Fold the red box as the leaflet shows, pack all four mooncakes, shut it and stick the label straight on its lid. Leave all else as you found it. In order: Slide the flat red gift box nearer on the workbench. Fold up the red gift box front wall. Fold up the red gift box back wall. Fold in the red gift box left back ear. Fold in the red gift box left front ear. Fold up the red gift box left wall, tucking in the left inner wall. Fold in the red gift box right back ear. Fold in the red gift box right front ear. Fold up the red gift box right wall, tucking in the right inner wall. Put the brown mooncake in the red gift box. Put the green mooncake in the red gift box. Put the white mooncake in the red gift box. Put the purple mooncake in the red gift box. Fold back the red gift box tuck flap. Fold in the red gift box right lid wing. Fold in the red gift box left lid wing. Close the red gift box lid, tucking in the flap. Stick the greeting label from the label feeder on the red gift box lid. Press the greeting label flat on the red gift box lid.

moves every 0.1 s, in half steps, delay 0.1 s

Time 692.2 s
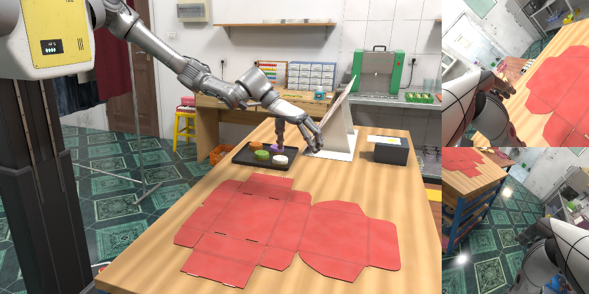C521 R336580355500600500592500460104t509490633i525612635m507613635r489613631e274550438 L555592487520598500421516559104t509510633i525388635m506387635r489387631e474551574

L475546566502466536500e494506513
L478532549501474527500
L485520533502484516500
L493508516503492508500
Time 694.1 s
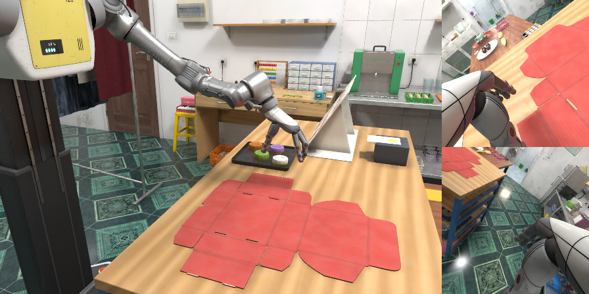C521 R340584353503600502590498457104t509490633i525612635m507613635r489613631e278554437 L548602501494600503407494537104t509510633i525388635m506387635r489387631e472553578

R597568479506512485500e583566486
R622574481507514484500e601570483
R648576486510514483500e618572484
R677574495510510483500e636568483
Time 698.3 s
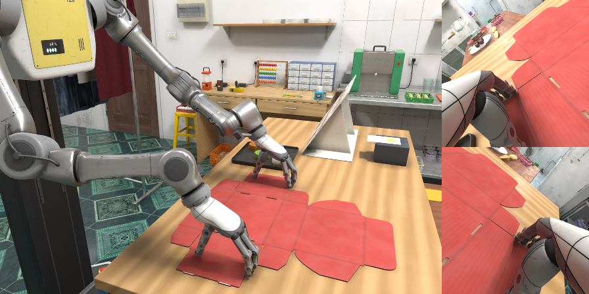C521 R501625407496600501593505462104t509490633i525613635m506615635r489613631e392571426 L540625502495600502408495538104t509510633i525387635m506385635r489387631e461563578

R442502523 L444502523m500504501e478510536
R439502524m500497500 L441502524e477510538
R438502523 L439502524
R435502524m500497500 L437502525m500504500
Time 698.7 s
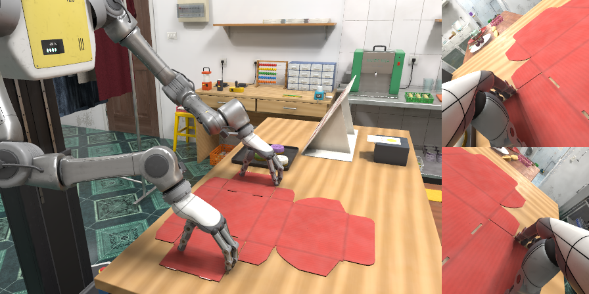C521 R490625411496600501593504462104t509490633i525613635m506614635r489613631e381576427 L529625506495600502408495538104t509510633i525387635m506386635r489387631e455566587

R435502524501502503500e446516504 L435502524
R435502524i500499500 L437502525501502503500
R435502524 L438502523
R438502523 L440502522
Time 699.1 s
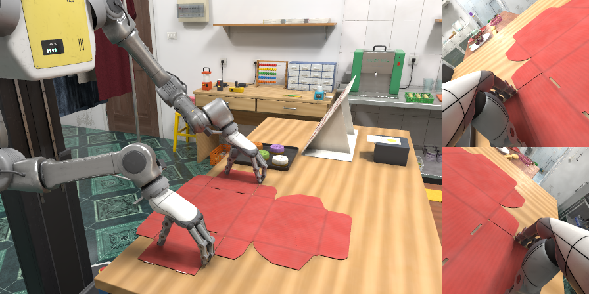C521 R477625416496600501592504462104t509490633i525613635m506612635r489613631e368581429 L516625511495600501408495538104t509510633i525387635m506388635r489387631e447569595

R442502523 L443500521
R447502520 L449502521m501502501
R451502518 L454502519m501501501e481500524
R459502515 L460502515
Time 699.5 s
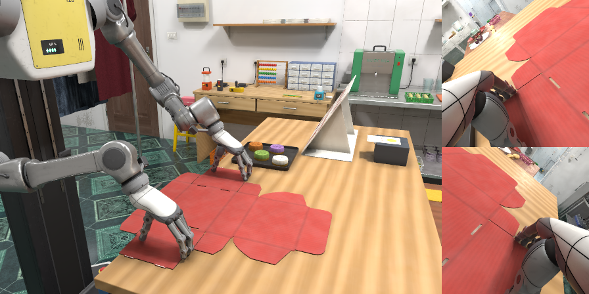C521 R465625421496600501592504462104t509490633i525613634m506612635r489613631e357583432 L505625516495600501408495539104t509510633i525387635m506388635r489387631e439571602

R467502511 L468502512m500502501
R480502506 L479502508
R488500501t501504501i500495502r500498500 L489500504
R497490497t501507501i500492501r500495500 L499490502
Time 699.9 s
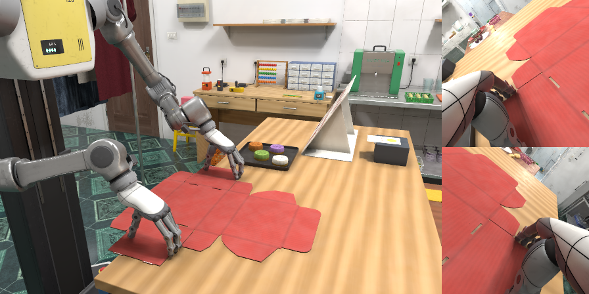C521 R459625423496600501592505462104t509490633i525613634m506613635r489613631e350584434 L499625518495600501408495539104t509510633i525387635m507386635r489387631e436571605

R502474495t501509501i500488501m500499501r500492500 L504474502
R496444500t502510500i500489500r500490500 L496444505m499501500
R484424506t502510500i500491500r500489500 L486424507m499499499
R484444506t501509500i500491500m500501500r500489500 L486444507m500498499
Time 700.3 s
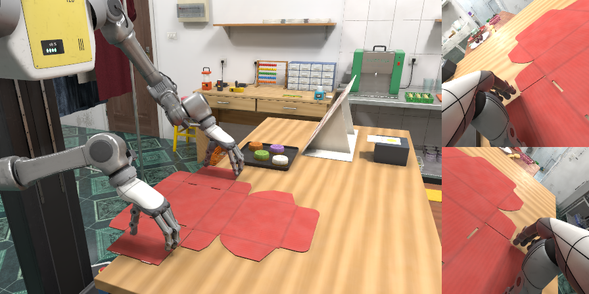C521 R458619423495600502592505462090t510500634i525600636m506611636r489605631e351584433 L499619519494600502408494539104t509510633i525387635m507389636r489387631e437570607

R492478503t501509500i500490500r500490500 L492478503
Rt502510500i500491500r500490500
Rt502509500i500497500r500494500
Rt500502500i500496500r500495500
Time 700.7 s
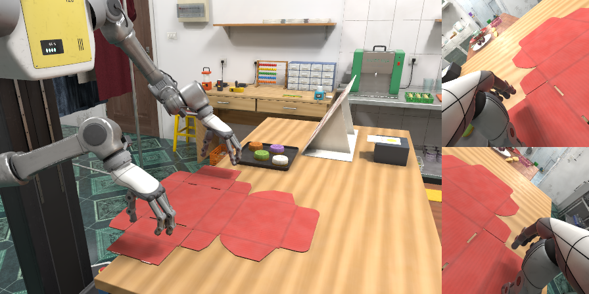C521 R457612423495600502592505462072t512512634i525588636m506612636r489591631e351583432 L497612520494600502408494539104t509510633i525387635m507387635r489387631e438568608

Rt500502500i500496500r500496500
R496498500t500502500 L496496500
L495498498
Ri500497499m500498499r500507500
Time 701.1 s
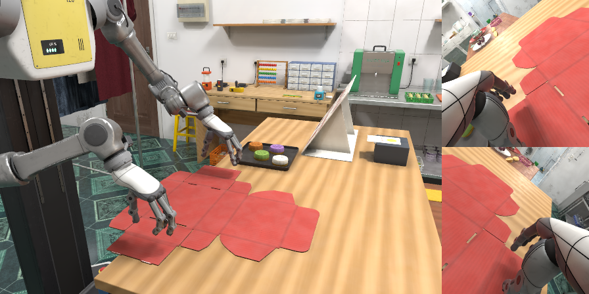C521 R457612423495600502592506462065t513516634i525584636m506612636r489585631e351583432 L497612519494600502408494539104t509510633i525387635m507387635r489387631e438568608

Rt501514498i499491498m500494500r500507500
Rt500501500i500501500m500498500r500498500
Rt500497500m500496500r500495500
R493494510500498496500m500494500r500495500 L498498490
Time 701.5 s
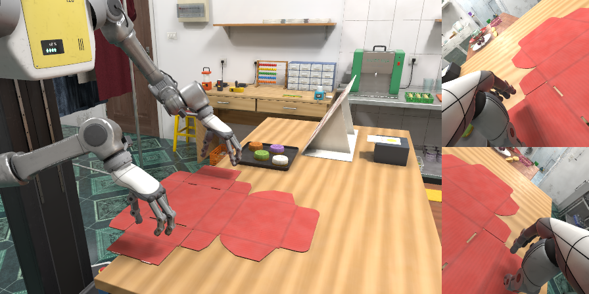C521 R457612423495600502592506462052t514525634i524578635m506608636r489590631e351583432 L497612519494600502408494539104t509510633i525387635m507387635r489387631e438569608

R484488537499490487500m500491500r500498500 L502500455499500497500
R473484560499482478500t500499500m500490500 L504502421498502495500e524518432
R463488569498478471500m500490500 L502506405498502495500e525518419
R459494569498476471500m500489500 L500510406498500495500e517518416
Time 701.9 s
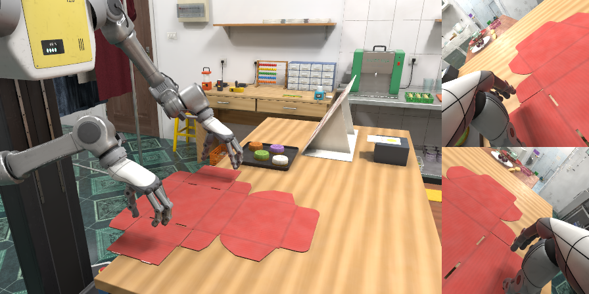C521 R454610430503600501595497468057t513518634i525583636m506599636r489585631e344584435 L498613510496600501408496539104t509510633i525387635m507387635r489387631e441571600

R456500570498476471500m500489500 L497516407498500495500e510518417
R456504570499478471500t500506499i500496499m500499499 L492524409498500495500e505516419
R454506569499478471500t501519497i499490498m500498499 L489530412496500494500
R455508568498478471500t500499500i500501500m500498500 L489530425496502494500
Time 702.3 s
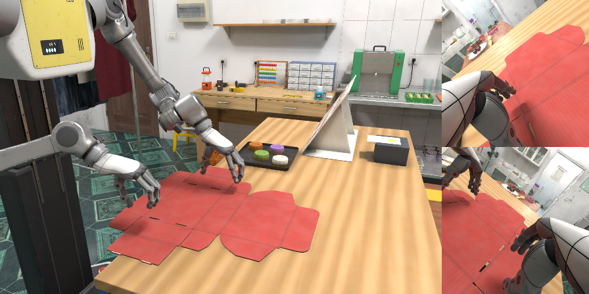C521 R447610445524597501596477484050t513519634i525583635m506588635r489584631e325583442 L498617490499600500408499539104t509510633i525387635m507387635r489387631e443575583

R453512567498476471500m500495501 L493518457
R453516567499476471500 L497504488499500497500
R454520565499478471500m500498500
R456526566498478471500 L498504504
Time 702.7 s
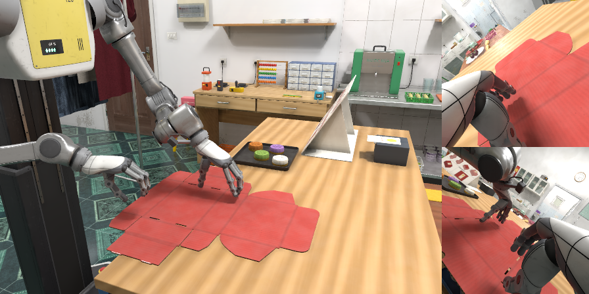C521 R438612459543590505590457500049t513519634i525583635m506585636r489584631e308578448 L497621480501600499408502540104t509510633i525387635m507387635r489387631e442576574

R457532562498476471500 L498514504
R466540553499478473500 L499524502
R487554529 L500526500
R513558510 L500522500
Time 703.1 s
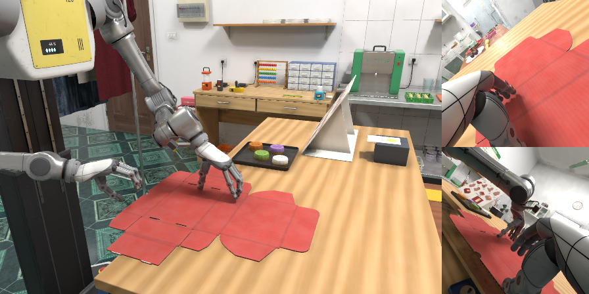C521 R431618472559580511579440515049t513518634i525584635m506584635r489584631e298574456 L496624480502600499408502540104t509510633i525387635m507387635r489387631e441577574

R538548497 L497514501
R547524492
R534486493
R515458496500500500500
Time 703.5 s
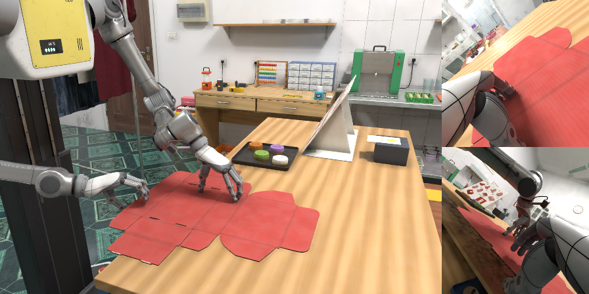C521 R437627472561579512577438516049t513518634i525584635m506584635r489584631e306578457 L497625480503600499408503540104t509511633i525387635m506387634r489387631e440577573

R509444495 Lm500499501
R516444494 Lt500498501m500499502
R524448491498500504500
R534452487499498508500t501505500 Lm501499501
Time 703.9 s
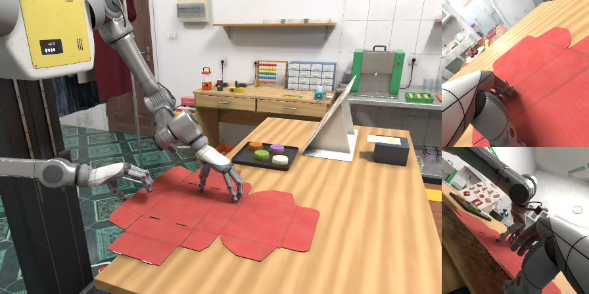C521 R440618471561579512577438516054t513514634i525584635m506584635r489584631e307578453 L497625480502600499408502540104t509511633i525387635m506388635r489387631e441577573

R544458484497498512500t501507500
R549466482496500514500t501508500
R554478482496500514500t502510500 Lm502500500
R556488483496500514500t502511500
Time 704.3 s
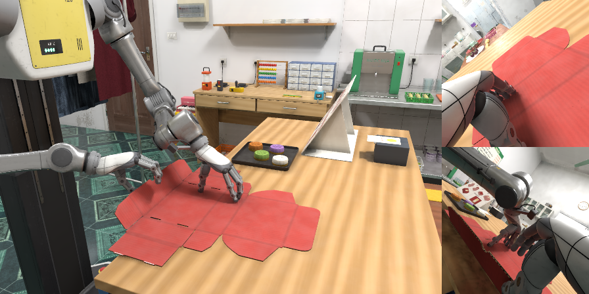C521 R448610467554583511582445517055t512512634i525584635m506584635r489584631e316580441 L497625480502600499408502539104t509510633i525387635m505387636r489387631e441577573

R554498482497500512500t502512500e572504446
R548506484498500510500t502512499e563502456 Lm503501501
R541512485498500510500t502512499e553502469
R533516489499500508500
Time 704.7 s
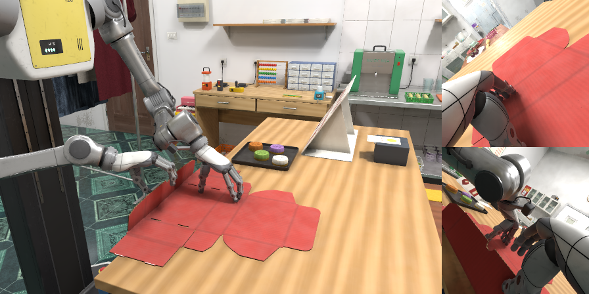C521 R458609464546588509586453517052t513516635i525584635m506584635r489584631e330581431 L497625480503600499408503539104t509510633i525387635m505386635r489387631e440577573

R526518492498498505500t502509499 Lm503502501
R518516493498498504500
R511510496 Lt500501500
R497500501t501504499 Lm503503501
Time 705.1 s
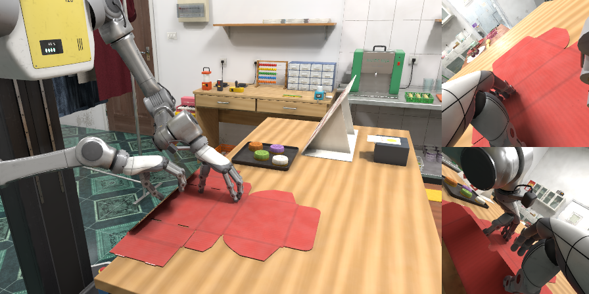C521 R464613462542590509588457519046t514522634i525584635m506584635r489584631e337581427 L497625480503600499408503539104t509509633i525387635m506386635r489387631e440577573

R478482510
R458470516t500502500
R441470520t500500501 L497512503m503503501
R435474517t500498501
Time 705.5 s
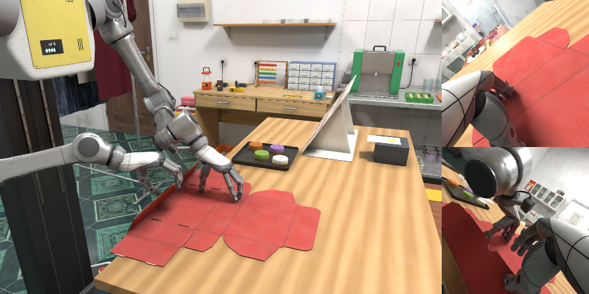C521 R459609463542590509589457519044t514524633i525584635m506584635r489584631e334581428 L497625480503600499408503539104t509510633i525387635m506387635r489387631e440577573

R445466506t500498500
R460462498t500497500
R480476496t499496500 Lm502504501
R492494499
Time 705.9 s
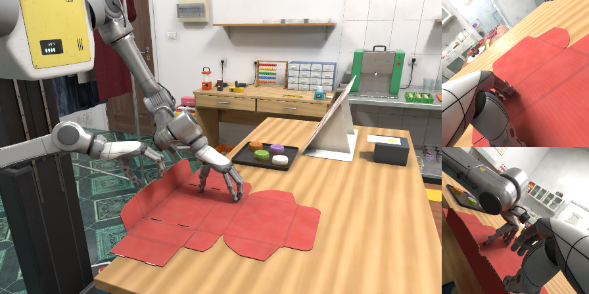C521 R448602465542590509588457519046t514521634i525584635m506584635r489584631e324578427 L497625480503600499408503539104t509510633i525387635m507386635r489387631e440577573

hold
hold
Lt500499500
hold
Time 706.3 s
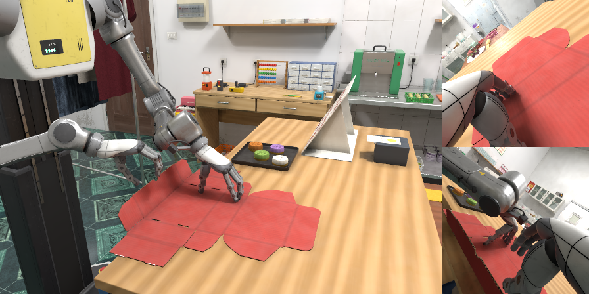C521 R447601464542590509588457519049t513518634i525584635m506584635r489584631e323578427 L497625480503600499408503539104t509510633i525387635m507387635r489387631e440577573

R502500501
Lt500498500m502504502
hold
Lt500497501
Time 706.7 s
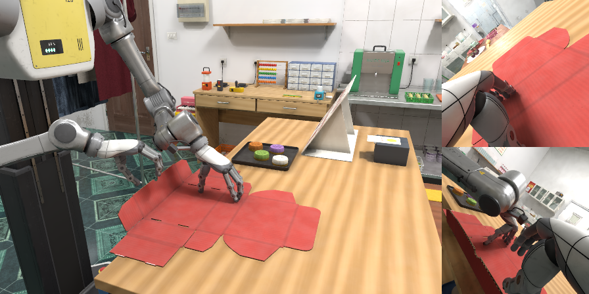C521 R448601464542590509588457519049t513518634i525584635m506584635r489584631e323578427 L497625480503600499408503539104t509511632i525387635m507387635r489387631e440577573

Lt501496501
L497512503m501505501
R497500503 L494512504t501495501 B501500500
R490500507 L488512508 B505500500
R483498508 L481512509 B508500500
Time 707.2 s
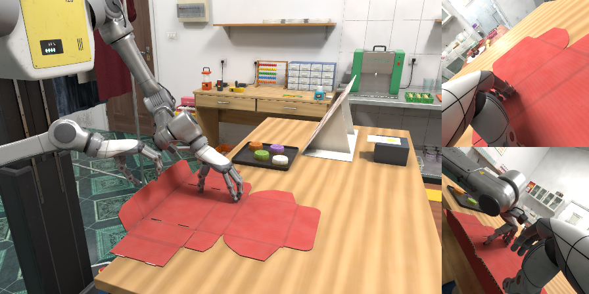C521 R447601465542590509588457519049t513518634i525584635m506584635r489584631e323578427 L497625480503600499408503539104t509510632i525387635m507386635r489387631e440577573

R483500510 L478512510 B511500500
R481500509 L477512512m501506501 B511500500
R481500509 L478512510m501506501e494502515 B510500500
R486500507 L483512510m501506501 B508500500
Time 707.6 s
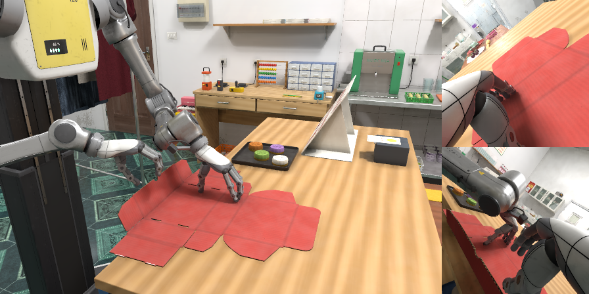C521 R447601464542590509588457519049t513518634i525584635m506584635r489584631e323578427 L497625480503600499408503539104t509511632i525387635m507387635r489387631e442578574

Lt501495501
hold
R497498501
hold
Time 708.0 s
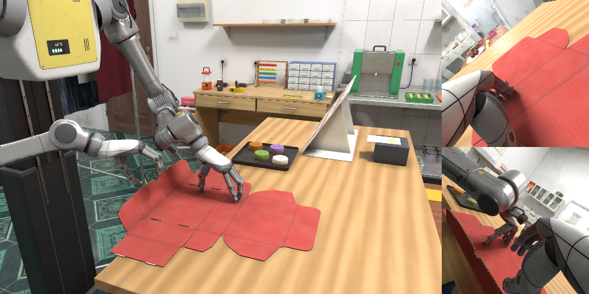C521 R448601464542590509588457519049t513518634i525584635m506584635r489584631e323577427 L497625480503600499408503539104t509510632i525387635m507387635r489387631e443578574

hold
Lm501507502
hold
L497512503
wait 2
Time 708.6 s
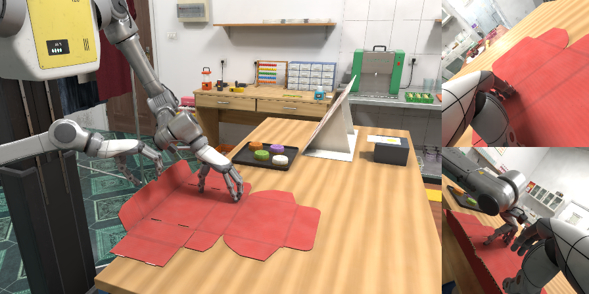C521 R447601464542590509588457519049t513518634i525584635m506584635r489584631e323577427 L497625480503600499408503540104t509509632i525387635m507386635r489387631e443578574

R498482469514502508500t500497500i500503500m500503500r500503500 L481482489500498500500m501508502
R499464438527504518500t499493500i500506500m500506500r500506500 L461468480m501508501
R500460421532504523500i500507500m500506500r500506500 L445472487501498503500t500501501m500500499
R503470418532504523500i500504500r500504500 L431488502501498503500t499504500m499495499
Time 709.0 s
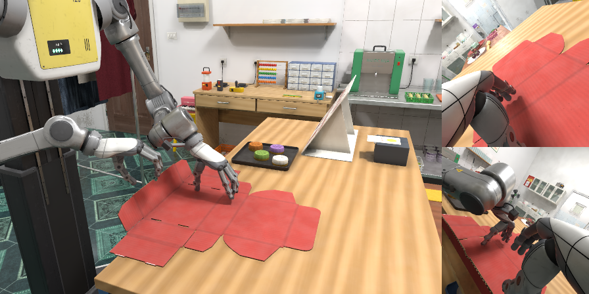C521 R447597457534592520592463512058t513514634i525588635m506588635r489588631e325574418 L492621477503600499408503539099t509506633i525387635m507394637r489387631e442579572

R507476420532504523500 L428496519501496503500m499494499e461512518
R513480421532506523500 L434504526
R518488420530506522500 L460516517
R522494420530506522500 L486520507
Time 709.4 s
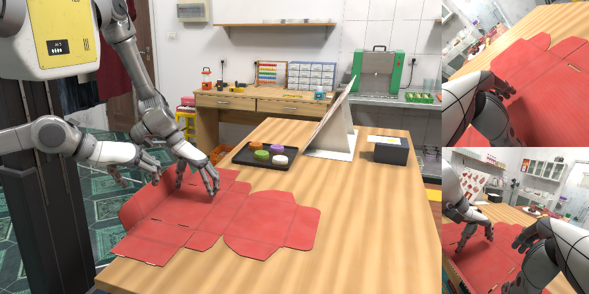C521 R449593440520589540597477502063t512512634i525590635m506590635r489591631e330560394 L478621481501600499407502537104t509510633i525387635m506388635r489387631e433582575

R524498416532504523500 L499514502
R525502417532504523500 L499504502498500499500
R527504420532506523500 L497496503496500489500
R528508423532506523500 L493492506493500482500
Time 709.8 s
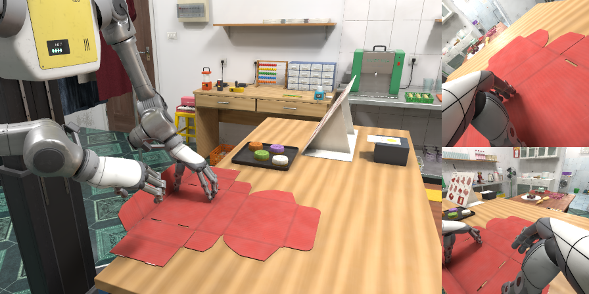C521 R454593423508580559600494495063t512511634i525590635m506590635r489591631e338541376 L477624480502600499407502537104t509510633i525387635m506388635r489387631e432582576

R529512423530506522500 L492492508492500479500
R531514424530506522500 L492494508490500478500
R536518428532506523500 L491494505491500476500e485502520
R539524432532506523500 L491496505491500476500e487500519
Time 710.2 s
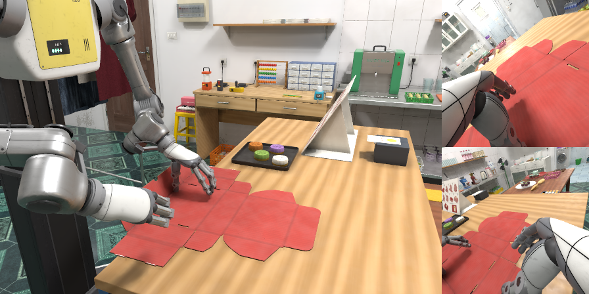C521 R460595406499565576599511491063t512511634i525590635m506590635r489591631e350532369 L477622481518598493409519536104t509510633i525387635m506388635r489387631e427583580

R543532438532504523500 L491496505491500476500
R547538444530504522500 L491496505491500476500
R551546459530506522500 L490498507491500476500
R550554481530506522500 L490500507490500478500
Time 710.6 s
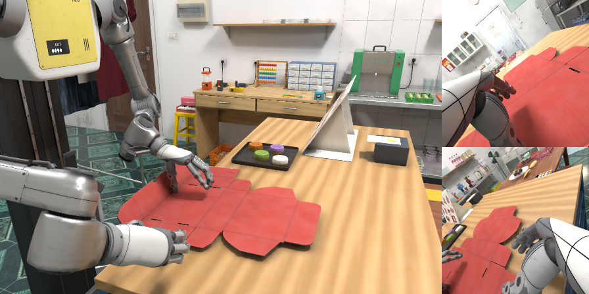C521 R470602394493544590596529493063t512511634i525590635m506590635r489591631e368540374 L476621481534593487413536534104t509511633i525387635m506388635r489387631e424583583

R545558511529504524500 L496500505493500486500
R539552541525504522500 L498502504496500494500
R534532567515504515500
R528512580504502506500 Lt500498501
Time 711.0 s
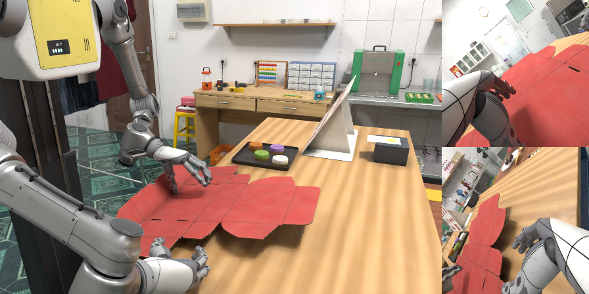C521 R479612398491522597590544498063t512511634i525590635m506590635r489591631e394546387 L475620482541590484417544533104t509511633i525387635m506388635r489387631e422583585

R525500583
R526498586e490514507
R529498587 Lt500498501
R530498585 L504502502499500502500t500499500
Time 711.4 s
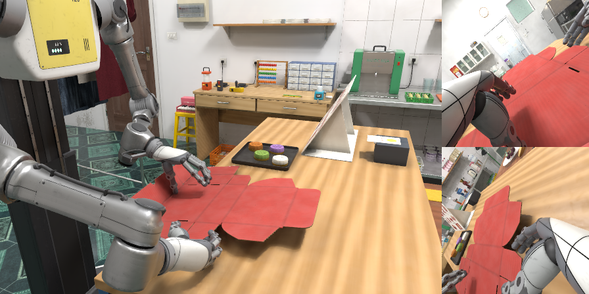C521 R485613415491521597589545498063t512511634i525590635m506590635r489591631e393550390 L475620482542590484417545533104t509510633i525387635m506388635r489387631e422583586

R530500585 L506504501504500511500
R526498579t500502500i500498500r500498500 L509506500508500521500
R517500556t500504500r500495500 L510506498510500526500
R507502525t501509500i500496500m500498500r500495500 L510506498510500526500e526500476
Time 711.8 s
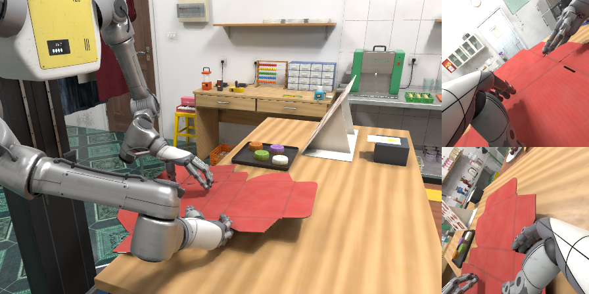C521 R491613432491521597589545498062t512512634i525589635m506591635r489590631e394553393 L476622482531594488412534534104t509509633i525387635m506388635r489387631e423583584

R504502506t500509500i500496500m500497500 L510504498510500526500t500501500e530498476
R504500500t500509499i500495500m500496500r500497500 L508504497511500529500e529496473
R504498502t500508498i500494499m500494499r500498500 L506506496511500529500
R501498503t500509498i500493499m500493499r500494500 L505508498510500526500
